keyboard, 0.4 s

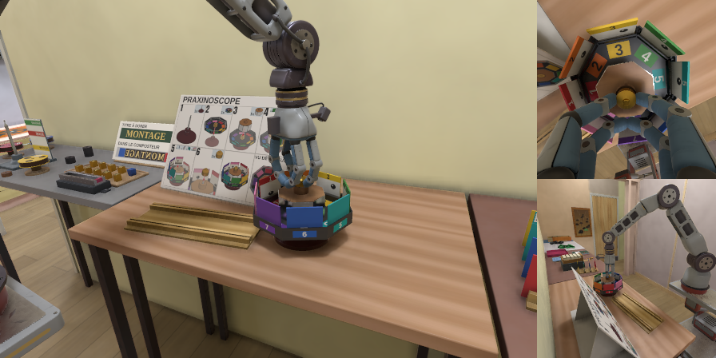R 40 244 599, 1 100 0, 56 -1 -83, 21, tips 18 -19 146, 18 19 147, -18 7 142, -18 -5 142. Base. Camera 380, -2 37 93, 100 5 0

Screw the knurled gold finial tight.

> a1 w1 e4 x15 thumb 0 -8 4 index 0 10 6 middle 0 10 5 ring 0 -10 5
